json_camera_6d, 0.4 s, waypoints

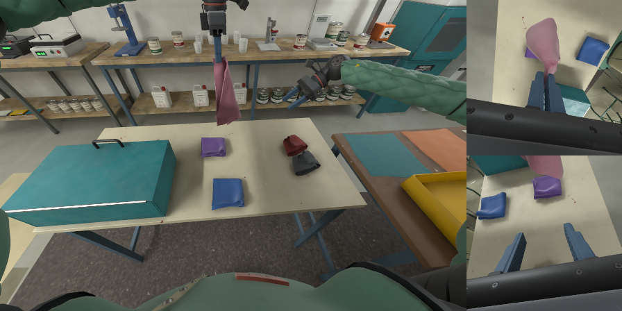R 236 -227 701, -76 50 41, -14 -74 66, 59. L -50 -327 544, 0 67 74, 14 74 -66, 4. Base. Head -5 48. Camera 626, 0 -67 -75
{"right": {"position": [0.236, -0.227, 0.701], "rotation": [-0.631, -0.443, -0.637, -0.141, -0.742, 0.656], "gripper": 0.059}, "left": {"position": [-0.050, -0.327, 0.544], "rotation": [0.990, -0.105, 0.098, 0.143, 0.736, -0.662], "gripper": 0.004}, "base": [0.000, 0.000, 0.000], "head": [-0.086, 0.838]}

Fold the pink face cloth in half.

{"right": {"position": [0.237, -0.226, 0.702], "rotation": [-0.639, -0.438, -0.632, -0.141, -0.741, 0.656], "gripper": 0.059}, "left": {"position": [-0.049, -0.327, 0.544], "rotation": [0.988, -0.116, 0.100, 0.153, 0.734, -0.661], "gripper": 0.000}, "base": [0.000, 0.000, -0.001], "head": [-0.087, 0.841]}
